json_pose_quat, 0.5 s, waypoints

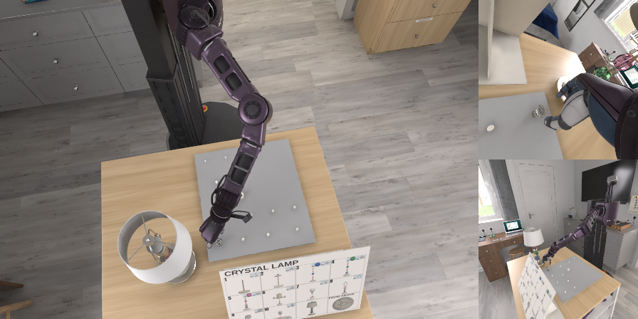R 185 -686 92, 1 0 -100, -51 -86 0, 28, tips 13 11 104, 12 67 105, 6 37 62, -8 34 55, -18 32 50. Base. Camera 324 -924 1248, -8 42 -91, 99 12 -3
{"arm": {"position": [0.185, -0.686, 0.092], "rotation": [0.000, -0.964, 0.266, -0.003], "gripper": 0.028, "thumb": [0.013, 0.011, 0.104], "index": [0.012, 0.067, 0.105], "middle": [0.006, 0.037, 0.062], "ring": [-0.008, 0.034, 0.055], "little": [-0.018, 0.032, 0.050]}, "base": [0.000, 0.000, 0.000]}

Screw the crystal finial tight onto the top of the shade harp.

{"arm": {"position": [0.187, -0.688, 0.047], "rotation": [0.001, -0.964, 0.266, -0.002], "gripper": 0.024, "thumb": [0.013, 0.014, 0.104], "index": [0.013, 0.064, 0.105], "middle": [0.005, 0.037, 0.062], "ring": [-0.008, 0.033, 0.055], "little": [-0.018, 0.032, 0.051]}}
